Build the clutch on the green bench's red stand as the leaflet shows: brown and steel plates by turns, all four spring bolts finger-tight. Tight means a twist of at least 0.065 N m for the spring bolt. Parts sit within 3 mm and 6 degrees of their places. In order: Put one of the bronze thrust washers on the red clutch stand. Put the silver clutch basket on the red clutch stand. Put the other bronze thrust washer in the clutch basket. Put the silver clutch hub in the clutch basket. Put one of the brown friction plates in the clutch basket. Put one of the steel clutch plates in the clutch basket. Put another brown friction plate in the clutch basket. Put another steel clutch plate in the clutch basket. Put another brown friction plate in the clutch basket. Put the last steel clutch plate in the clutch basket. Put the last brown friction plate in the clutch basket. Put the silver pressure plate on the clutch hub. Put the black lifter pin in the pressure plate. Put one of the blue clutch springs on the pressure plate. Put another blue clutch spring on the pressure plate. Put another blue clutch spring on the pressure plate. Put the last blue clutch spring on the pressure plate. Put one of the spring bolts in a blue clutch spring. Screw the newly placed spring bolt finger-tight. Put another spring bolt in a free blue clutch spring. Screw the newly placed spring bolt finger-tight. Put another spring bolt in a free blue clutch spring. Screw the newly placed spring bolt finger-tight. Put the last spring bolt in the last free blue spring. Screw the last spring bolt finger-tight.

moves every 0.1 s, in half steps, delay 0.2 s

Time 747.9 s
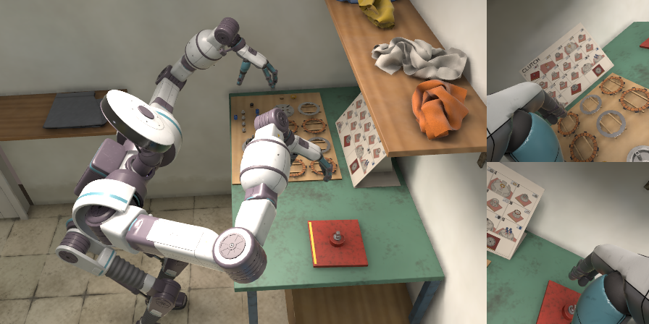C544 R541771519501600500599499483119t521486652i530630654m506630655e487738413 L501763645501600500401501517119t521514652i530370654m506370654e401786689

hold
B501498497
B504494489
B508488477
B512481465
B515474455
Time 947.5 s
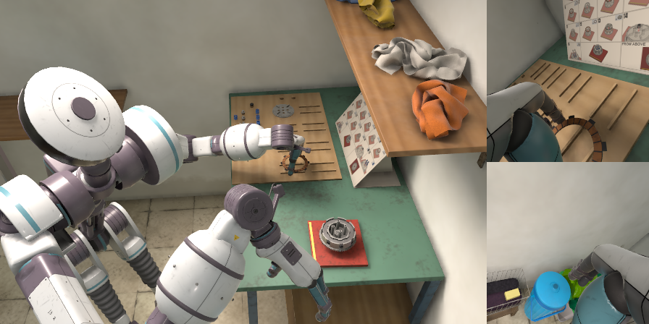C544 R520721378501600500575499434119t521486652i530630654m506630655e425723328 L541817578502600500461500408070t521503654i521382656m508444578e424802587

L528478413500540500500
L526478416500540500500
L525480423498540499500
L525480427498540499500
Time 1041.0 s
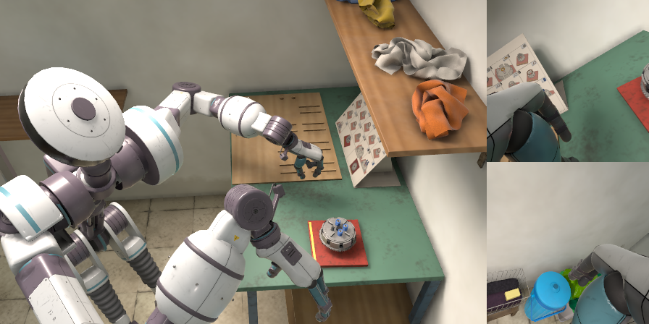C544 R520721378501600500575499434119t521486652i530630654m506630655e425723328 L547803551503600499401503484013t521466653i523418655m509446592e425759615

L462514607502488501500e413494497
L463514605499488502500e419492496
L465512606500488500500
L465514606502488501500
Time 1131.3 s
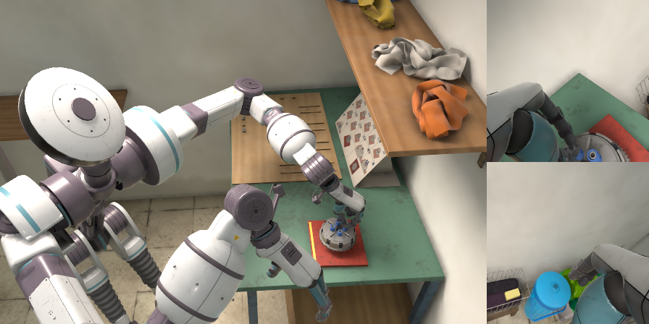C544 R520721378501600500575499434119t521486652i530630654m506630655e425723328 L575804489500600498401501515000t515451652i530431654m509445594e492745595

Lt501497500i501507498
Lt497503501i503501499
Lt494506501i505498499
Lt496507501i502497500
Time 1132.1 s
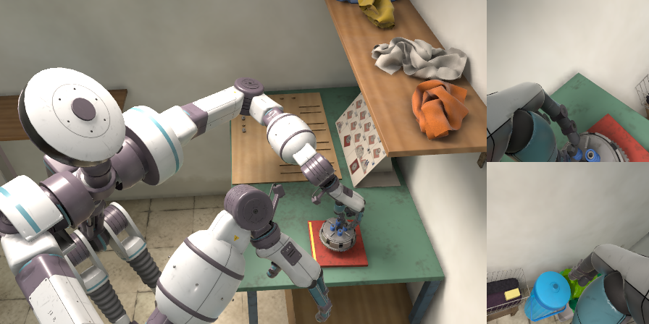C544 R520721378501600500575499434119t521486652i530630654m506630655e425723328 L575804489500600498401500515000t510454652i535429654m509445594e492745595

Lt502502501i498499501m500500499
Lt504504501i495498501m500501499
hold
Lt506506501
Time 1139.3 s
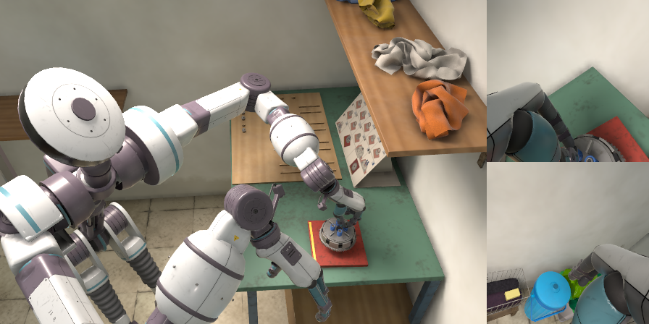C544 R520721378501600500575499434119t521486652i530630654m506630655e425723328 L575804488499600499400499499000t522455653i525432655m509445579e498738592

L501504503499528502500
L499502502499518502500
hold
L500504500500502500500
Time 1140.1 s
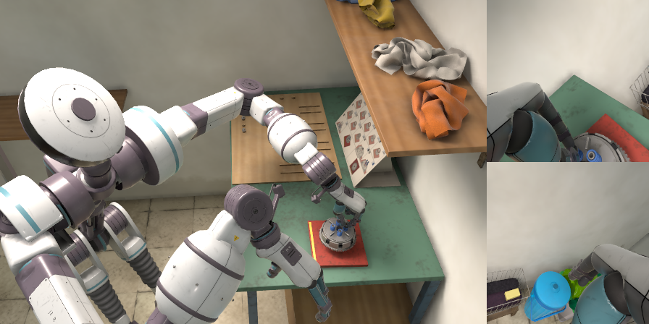C544 R520721378501600500575499434119t521486652i530630654m506630655e425723328 L576804488500600500402500522000t523455653i525432655m509445579e491745595

L500504500499518502500
L499502502499514502500
hold
hold
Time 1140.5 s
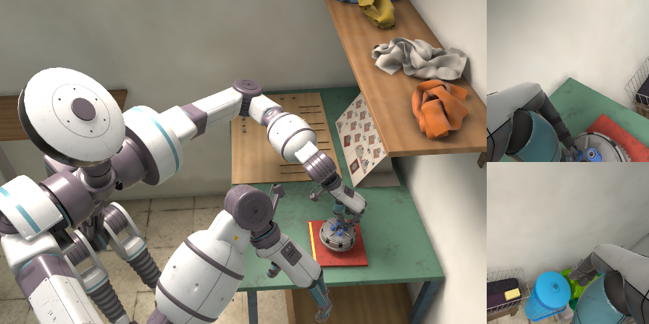C544 R520721378501600500575499434119t521486652i530630654m506630655e425723328 L576804488500600499404500529000t523455653i525431655m509445579e490746596

L500504500
Lt501476491i504523490
Lt500492498i501508498
Lt500501500i499500500
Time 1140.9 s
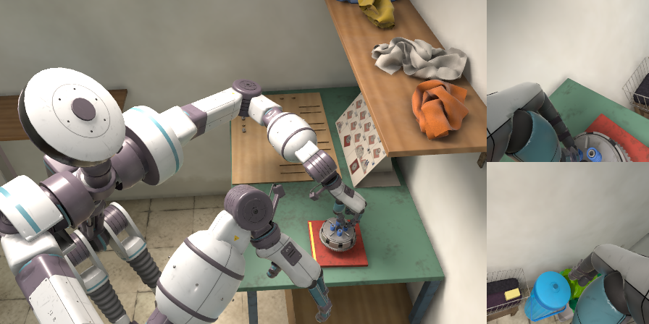C544 R520721378501600500575499434119t521486652i530630654m506630655e425723328 L576804488500600499405500530000t523455653i525431655m509445579e490747596

Li499500500
Lt500501500i500500499
Li500499499
Lt500502499i499497499
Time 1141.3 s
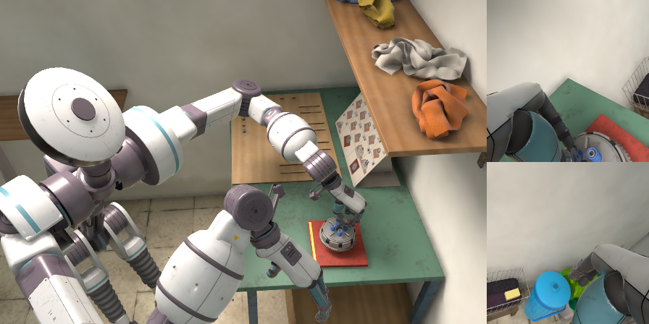C544 R520721378501600500575499434119t521486652i530630654m506630655e425723328 L575804488500600499405500530000t523457653i524429655m509445579e490747596

Lt500504500i499496500
Lt500504499
Lt500502500i499497500
Li500496500m500500502
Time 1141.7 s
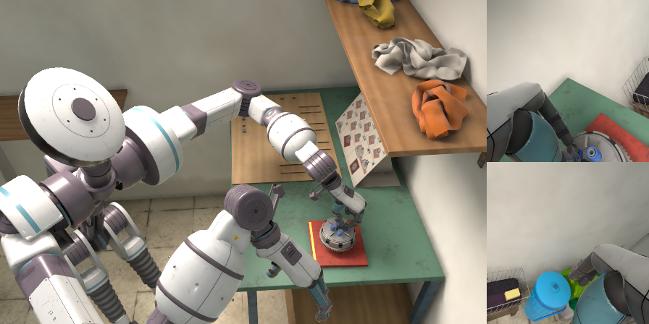C544 R520721378501600500575499434119t521486652i530630654m506630655e425723328 L575804488500600499405500530004t523460653i524426655m509445579e490747596

L500498500t499500501i500498500m500500505
L500494500t499501500i500498500m500501505
L500490500m500501509
L500486500t499502500i500498500
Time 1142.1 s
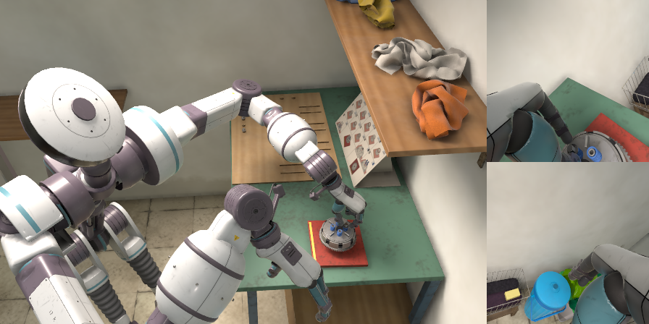C544 R520721378501600500575499434119t521486652i530630654m506630655e425723328 L575804488499600499405500530007t523461653i524423655m509445582e490747596

L500482500m499499505e502492501
L500482500m499500503
L500488500m500500503
L500496500
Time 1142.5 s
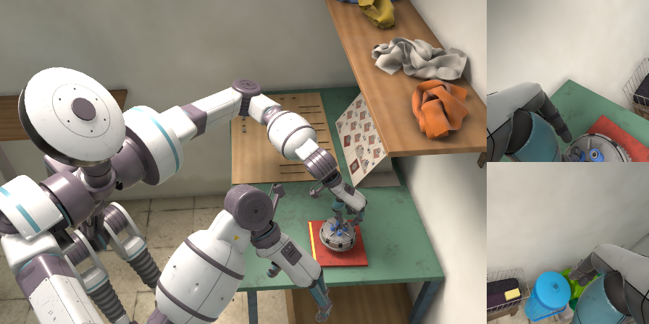C544 R520721378501600500575499434119t521486652i530630654m506630655e425723328 L575801488500600499405500530009t522463653i524421655m509445590e490746596

hold
hold
hold
L500502500500486500500i499500500
L500502500500470500500t500496499i500504499
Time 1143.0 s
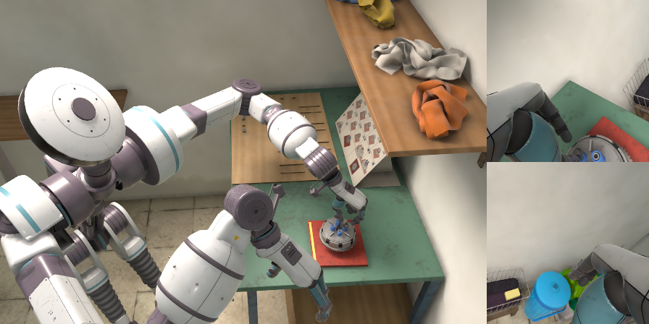C544 R520721378501600500575499434119t521486652i530630654m506630655e425723328 L576800488499600499405500530009t522463653i524421655m509446592e490746596

L499502497500464500500t500499500i500501500
L499502497501464498500t499498500i500502500
L501502498501462498500t500493498i501506498m500500498
L500500500500462500500t499500500i500500501m500500501e543434478
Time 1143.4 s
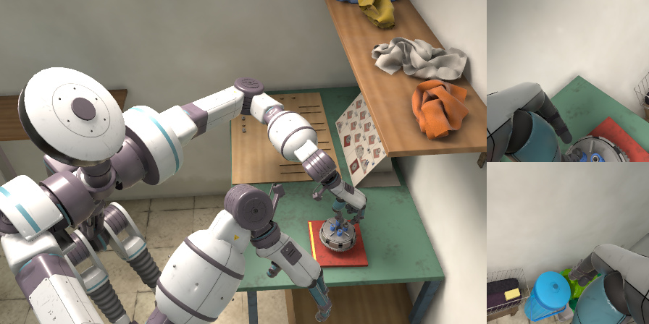C544 R520721378501600500575499434119t521486652i530630654m506630655e425723328 L575800488499600499401499514006t522461653i524423654m509446592e493744595

L499500497502464501500t500499500i500501500m499500500
L499502497502464501500t500496499i500504499m500500498
L501500498503462499500t500502501i500499500m500500501e558372454
L500500500501462498500m500500501e558360442
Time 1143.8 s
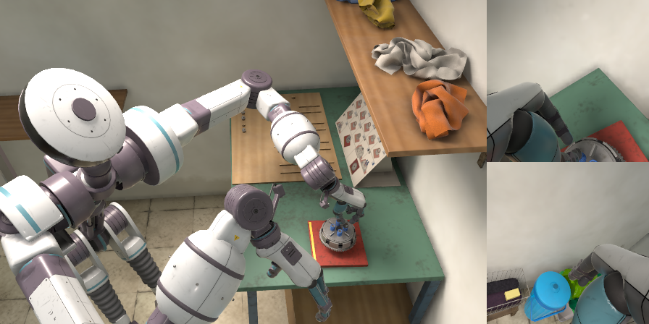C544 R520721378501600500575499434119t521486652i530630654m506630655e425724328 L575801488500600499401499488004t521459652i524424655m509446592e500732591

L499500502502464501500
L500500500502464501500
L500504500502462501500
L499502497500462500500
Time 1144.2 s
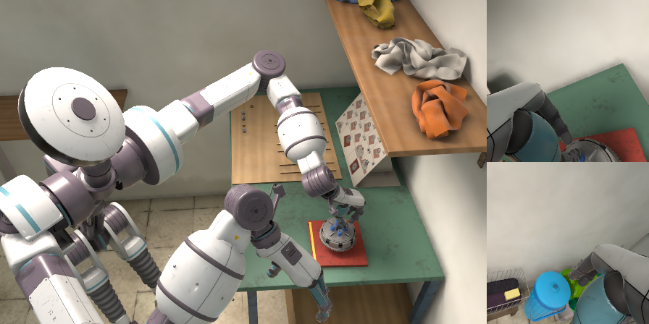C544 R520721378501600500575499434119t521486652i530630654m506630655e425723329 L575801488500600499407500462005t521460653i524423655m508446593e511707581

L499502497500464500500
L500502500502466501500
L500506500502478501500
L500510500
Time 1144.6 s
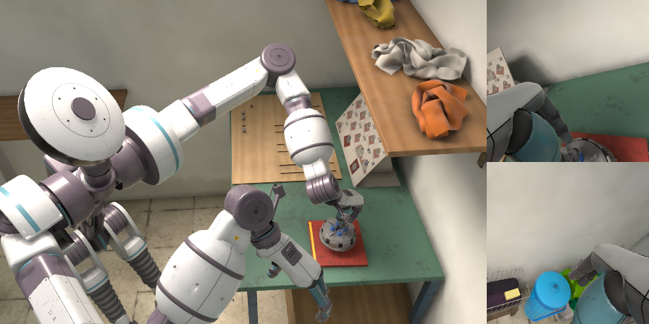C544 R520721378501600500575499434119t521486652i530630654m506630655e425723328 L575802488501600499421500439006t521461653i524423655m508446593e518696569

L500510500
L502508501500500500500
hold
L500502500
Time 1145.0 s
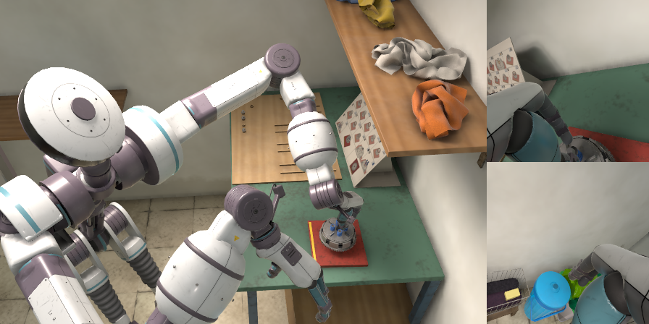C544 R520721378501600500575499434119t521486652i530630654m506630655e425723328 L575804488500600500427500432006t521461653i524423655m508446593e521694564

hold
Lt500496500i500502500
Lt500494500i500504500
hold
Lt500497500i500504500
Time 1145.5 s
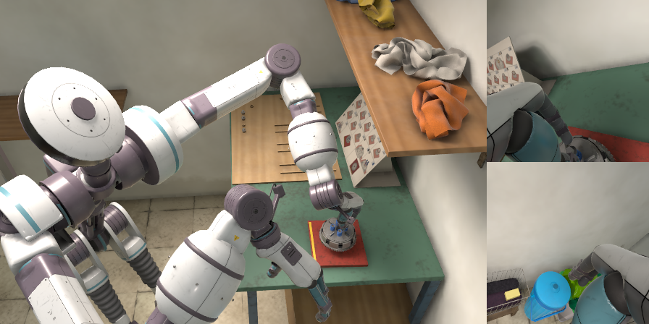C544 R520721378501600500575499434119t521486652i530630654m506630655e425723328 L575804488500600500427500431005t521460653i524423655m508446593e521694564

Lt500501499i501504500
Li501504500
Lt500497499i500501500
Lt501485496i501510496m500500498
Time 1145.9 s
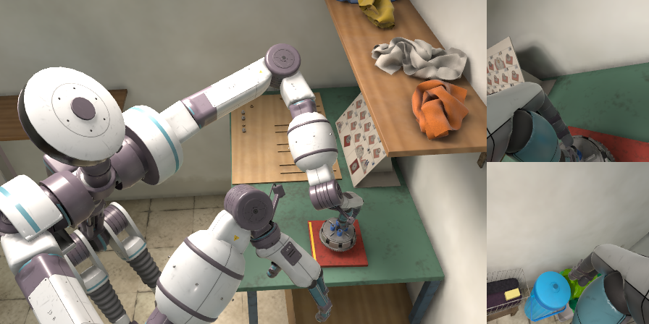C544 R520721378501600500575499434119t521486652i530630654m506630655e425723328 L575804488500600500427500432000t521457654i524428655m508446593e521694564

Lt502475492i503520492m500501496
Lt503472490i505525489
Lm500500496
Lt504473489i505526488m500500496
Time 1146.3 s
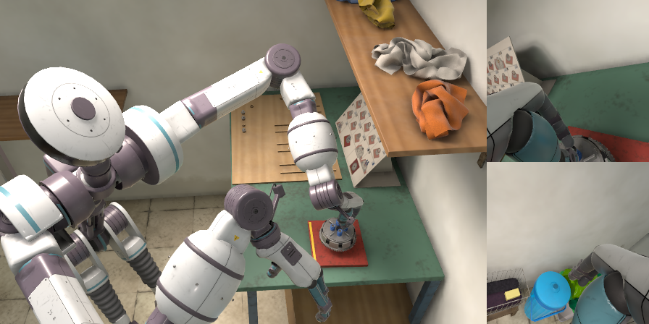C544 R520721378501600500575499434119t521486652i530630654m506630655e425723328 L575804488500600500427500431000t521454653i524430654m508446590e521694564

Lt504472489m500500496
Li505527488m500500496
Lt504471488m500500496
Lt504470487i505528487m500500496
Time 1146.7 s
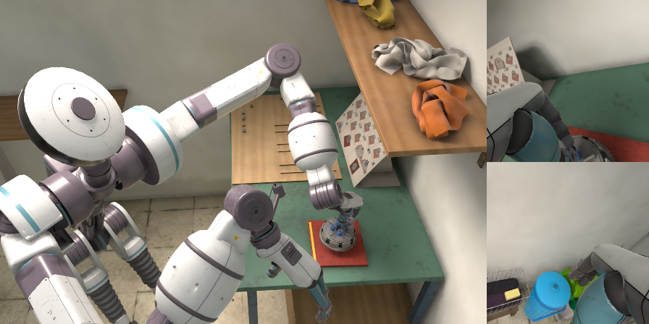C544 R520721378501600500575499434119t521486652i530630654m506630655e425723328 L575804488500600500427500431000t521454653i525430654m508446585e521694564

Li504525488m500500496
hold
Li505524488m500499498
Lt501476489m500498499
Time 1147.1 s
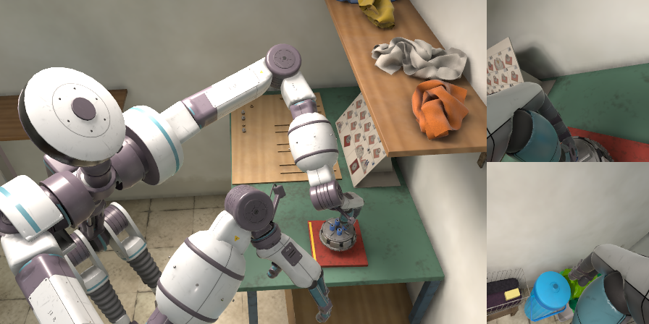C544 R520721378501600500575499434119t521486652i530630654m506630655e425723328 L576804488500600500427500432000t525448651i525434653m508446580e521694564

Lt498497499i501503499m500500512
Lt499486495i502514494m500501509
Lt501475489i505525488m500500504
Lm500500496
hold
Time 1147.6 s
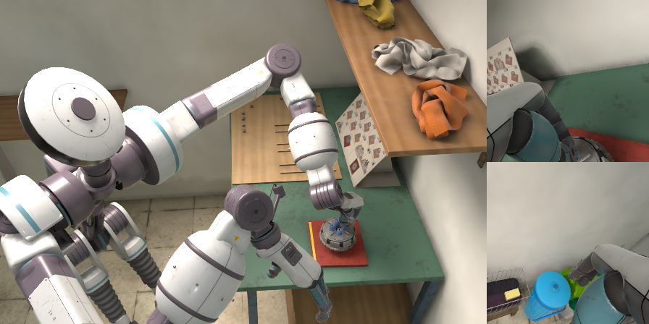C544 R520721378501600500575499434119t521486652i530630654m506630655e425723328 L576804488500600499427500432000t524448651i525433654m509446588e521694564

Lm500500496
Lm500500496
hold
Lm500499497
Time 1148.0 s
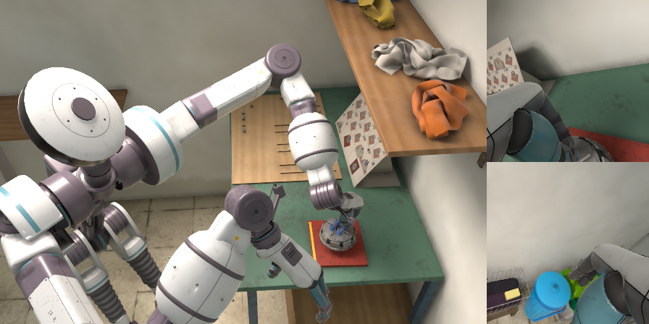C544 R520721378501600500575499434119t521486652i530630654m506630655e425723328 L576804488500600499427500432000t524448651i525434653m509446584e521694564

hold
hold
L495496504t500479491i504522490
L495492504t499492496i502509496m500499504
L498490504t497508500i499495500m500503508
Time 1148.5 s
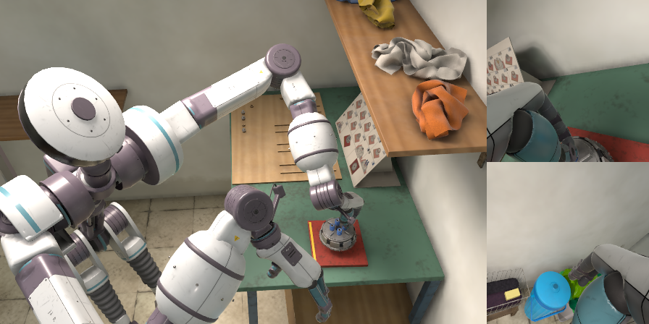C544 R520721378501600500575499434119t521486652i530630654m506630655e425723328 L575804488500600499427500432000t524448651i525434653m509445579e521694564

L498492504t496513502i498489502m500501512
L496502503i498490502m500501510
L500508500t498509502i499493501m500500503
L503508499t499503500i499498500m500499502
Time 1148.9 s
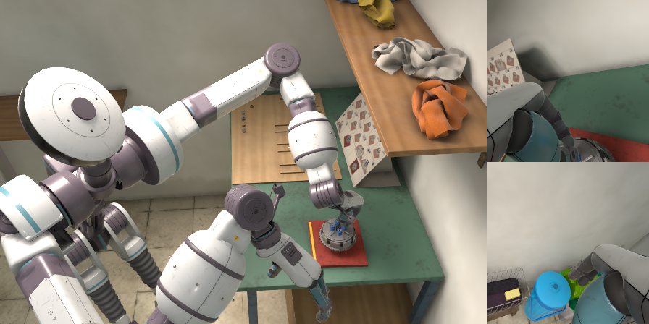C544 R520721378501600500575499434119t521486652i530630654m506630655e425723328 L575803488500600500427500431000t523454652i525429654m509447587e521694565

L501506498t500501500
hold
Lt500495500i500504500m500500501
Li501506500
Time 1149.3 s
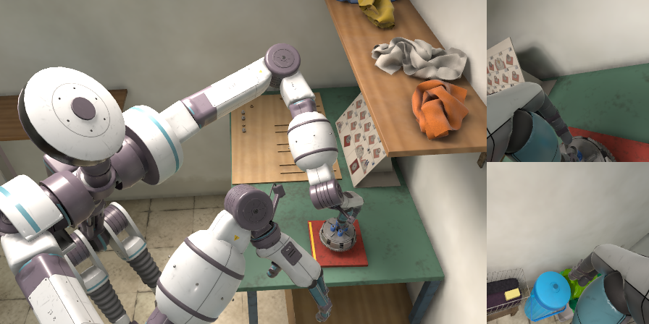C544 R520721378501600500575499434119t521486652i530630654m506630655e425723328 L575804488500600499427500432006t521461653i524423655m509446592e521694564

hold
L502504501t500496500i501506500
Lt500496500i500501500
Lt501495499i501506498m500500499
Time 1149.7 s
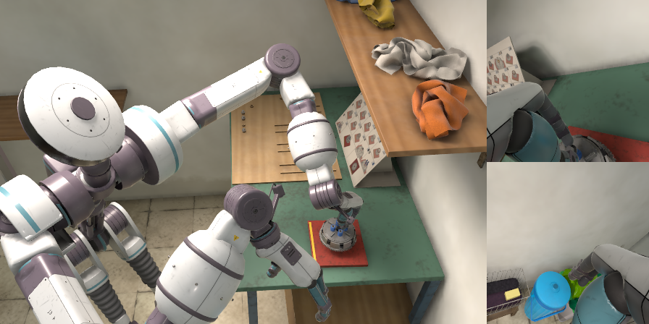C544 R520721378501600500575499434119t521486652i530630654m506630655e425723328 L575804488500600499427500431000t521457653i524427655m509446593e521694564

Lt501495498i501506497m500500497
Lt501492497i501510497m500500496
Lt501491497i502510497m500500496
Lt501490497i502511497m500500497
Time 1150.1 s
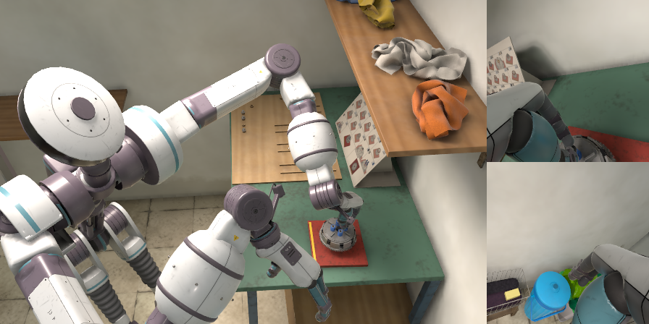C544 R520721378501600500575499434119t521486652i530630654m506630655e425723328 L575804488500600500427500431000t521456653i524429655m509445591e521694564

Lt501489497i502511497m500500498
hold
Lt501487497i501513496m500500498
Lt501487496i502514495
Lt501486496i502515495
Lt502485495i503516495m500500499
hold
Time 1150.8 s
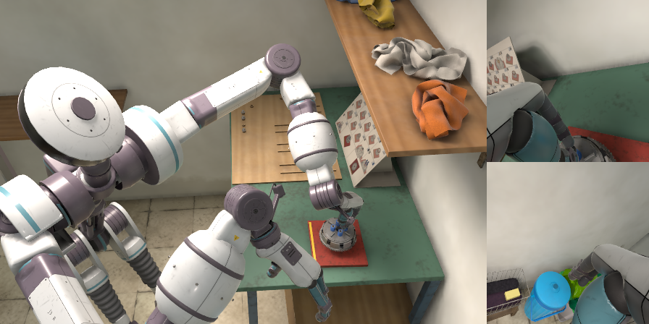C544 R520721378501600500575499434119t521486652i530630654m506630655e425723328 L575804488500600500427500431000t521455653i524430655m509445586e521694564

Lt502483494i503517493m500500499
Lt502482494i503518493m500500499
hold
Lt502480493i503520492m500500498
hold
Lt502482494i502518493m500500497
Lt502485495i502514495m500500497
Lm500499497
Lt503482494i503518494m500499497
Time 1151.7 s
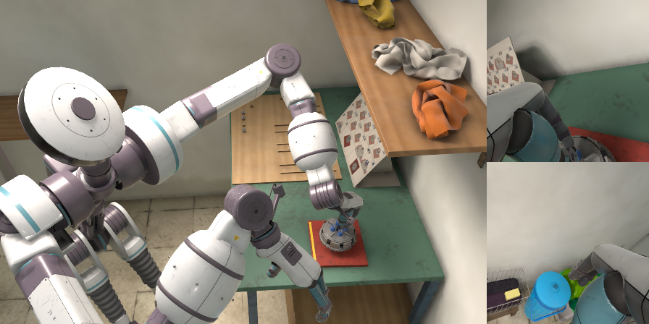C544 R520721378501600500575499434119t521486652i530630654m506630655e425723328 L575804488500600500427500431000t521455653i524430655m509445583e521694564

Lt503481493i503519493
Lt503479493i504521492
Lt503476491i504524490
L500500500500506500500t504473489i505528488
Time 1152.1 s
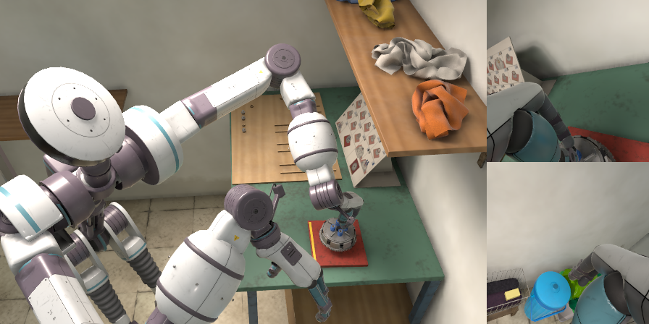C544 R520721378501600500575499434119t521486652i530630654m506630655e425723328 L575804488500600500427500431000t521454653i524430655m509444579e521694564

L500502500500516500500t504472488i505528487
L499502502500522500500t505471488i506529487
L498502504500526500500t502474489i504525488
L497502505499526502500i504525487
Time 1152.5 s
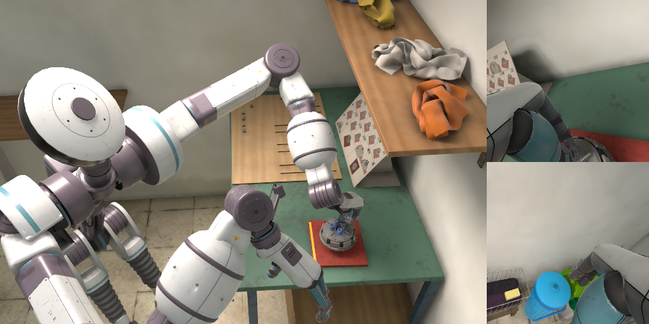C544 R520721378501600500575499434119t521486652i530630654m506630655e425723328 L575804488501600500423500437000t524448651i527436653m509444579e520694565

L496502507499526502500t498505502i499495502m500501514
L497502505500520500500t498501502
L499502506500512500500t498502501
L500504504500504500500t498492497i502509497m500500502
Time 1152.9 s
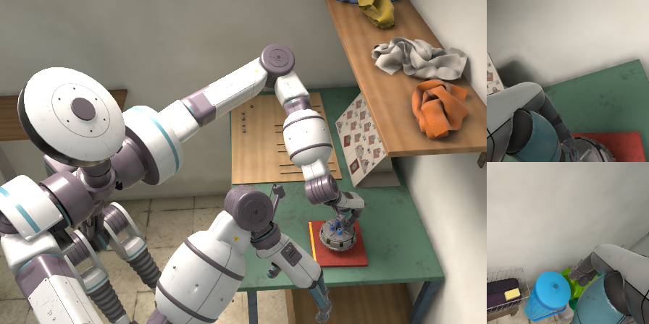C544 R520721378501600500575499434119t521486652i530630654m506630655e425723328 L575804488500600499412500452000t524450652i525435654m509446586e517699572

L500504504t499480491i504521490m500500496
Lt500472487i505529485
L500500500m500500496
Li505525487m500500496
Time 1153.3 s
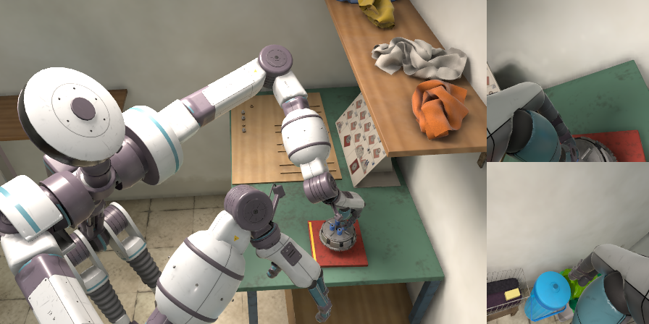C544 R520721378501600500575499434119t521486652i530630654m506630655e425723328 L575804488500600499411500454000t525449652i526436654m509446590e515700574

Lm500500496
Li504526487m500500496
L500500504m500500496
Lm500500496
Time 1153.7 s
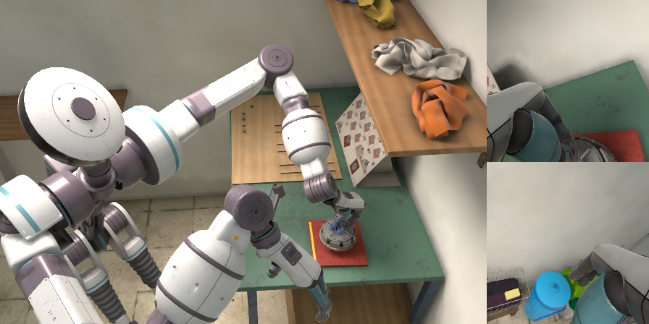C544 R520721378501600500575499434119t521486652i530630654m506630655e425723328 L575804487500600499411500454000t525449652i525436654m509445585e516700574

L500500500m500500496
L500500500t501475488i505526487m500499497
hold
Lt500476487i505525487
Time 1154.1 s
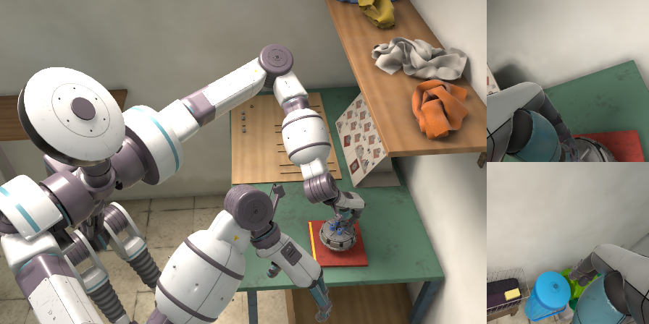C544 R520721378501600500575499434119t521486652i530630654m506630655e425723328 L575804487500600499411500454000t525449652i526435654m509445580e516700574

Lt501477487i506524487
Lt500483490i504518491m500500502
Lt498498497i501502498
Lt497512501i499487502m500501508
Lt496516502i494482503m500500508
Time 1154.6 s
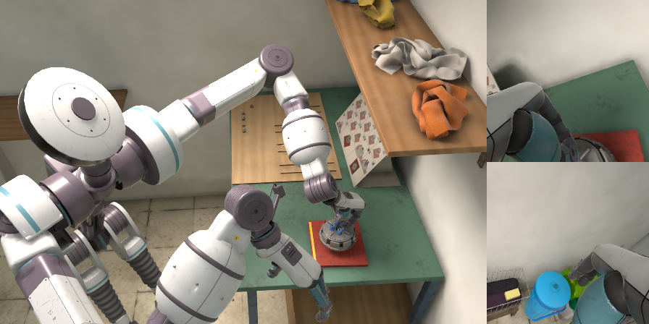C544 R520721378501600500575499434119t521486652i530630654m506630655e425723328 L575804487500600499411500454000t525449650i526436653m509444579e516700573

Lt497515502m500500508
Lt498508501i498493501m500500507
L499500502t499501501i499499500
L499500506t500503501
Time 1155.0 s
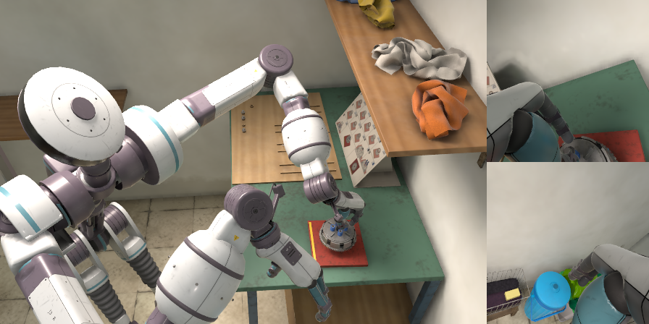C544 R520721378501600500575499434119t521486652i530630654m506630655e425723328 L575804488500600499411500454010t522463652i525420656m509445588e516700574

L499494506t501499500i500505499
L500488504t501496499i501508498m500500497
L500484500i500506498
L500482500t500498500i500500499m500500499
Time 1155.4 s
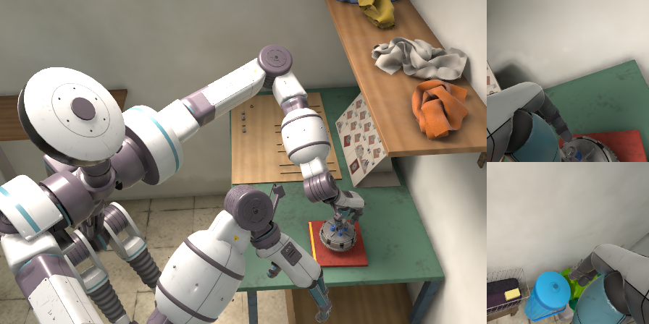C544 R520721378501600500575499434119t521486652i530630654m506630655e425723328 L575804488500600499411500454013t521466653i524420656m509445592e515701575

L500486500t499501501i499495501m500500502
Li499494501
Lm500500502
hold
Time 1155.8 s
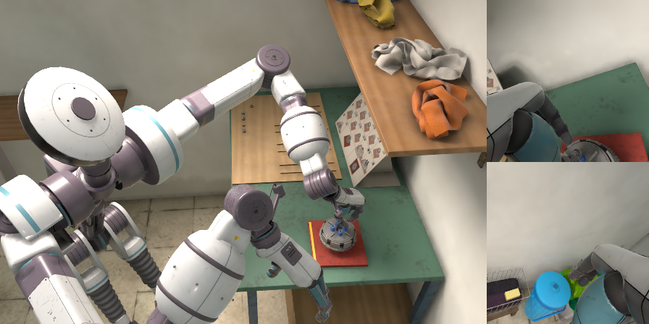C544 R520721378501600500575499434119t521486652i530630654m506630655e425723328 L575800488500600499411500454008t522463652i524423654m509445591e514702577

L501500498
hold
hold
hold
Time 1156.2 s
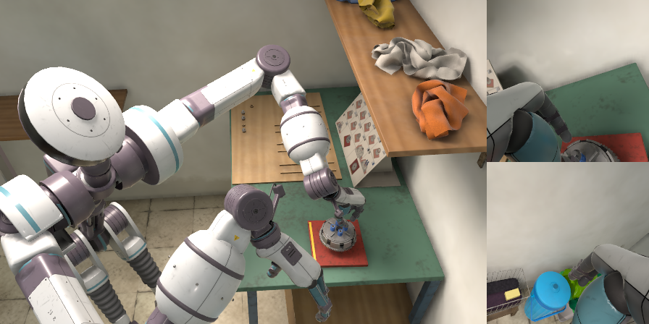C544 R520721378501600500575499434119t521486652i530630654m506630655e425723328 L575800488500600499411500454011t521464653i523420655m509445593e514702577

L499502502500486500500t500498500i500502500
L497504501500472500500
L497506501500466500500t501492498i501508498m500500498
L498508499499466502500t500499500i500501500m499500500
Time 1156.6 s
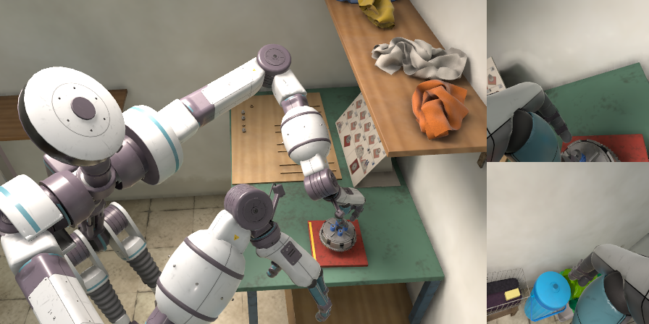C544 R520721378501600500575499434119t521486652i530630654m506630655e425723328 L575800489500600499414500449010t521463653i523420655m509445593e515701576

L499506502499466502500t500497499i500503499
L499506502500468500500t501493498i501507498m500500497
L497510501502478501500t500501501i500498501m500500501
L500512500t500501500i500500501m500501500
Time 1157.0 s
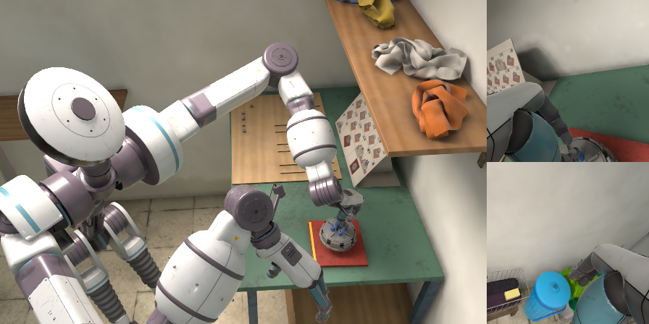C544 R520721378501600500575499434119t521486652i530630654m506630655e425723328 L575802489500600498429499430004t522459652i524424654m508445592e519695567

L500510500t499506502i499494502m500500502
L499508502m500500501
L499504502t500502501
hold
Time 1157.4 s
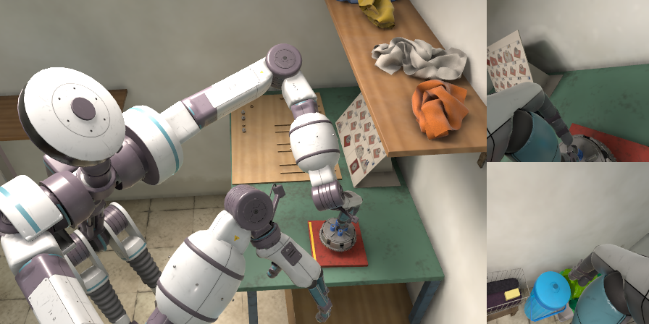C544 R520721378501600500575499434119t521486652i530630654m506630655e425723328 L575804489500600499434499425005t521460652i524424655m508446592e522693562

Lt500499501i500502500
Lt500496500i501505500
Lt500496500
Lt500495500i501505500
Li500505500
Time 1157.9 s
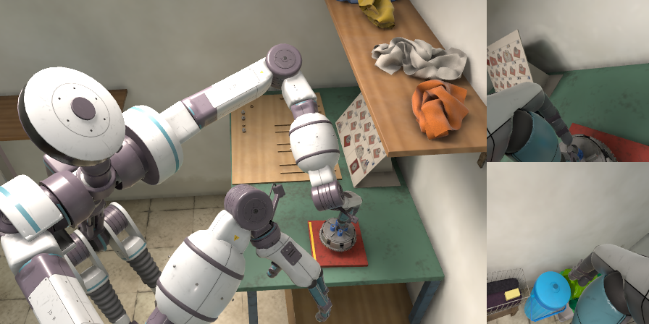C544 R520721378501600500575499434119t521486652i530630654m506630655e425723328 L574804489500600499434499425004t522459653i524424655m508446593e522693562

Lt500496499i500505499
Lt500495498i501506497m500500498
Lt500492498i501509498m500500497
Lt500492498i501509498m500500496
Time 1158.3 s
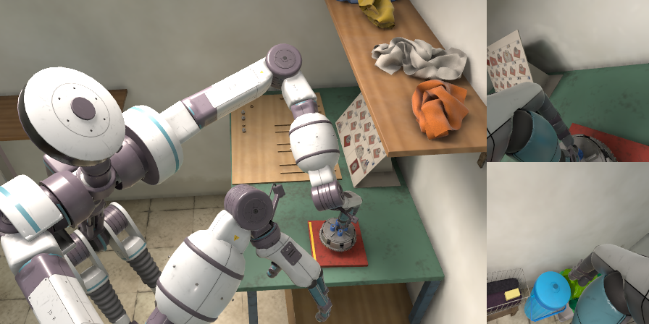C544 R520721378501600500575499434119t521486652i530630654m506630655e425723328 L574804489500600499434499425000t522456654i524428656m508446593e522693562

Lt500491498i501510498m500500497
Lt501490497i502510496m500500497
Lt501489497i502511496
Lt501488496i502512496m500500498
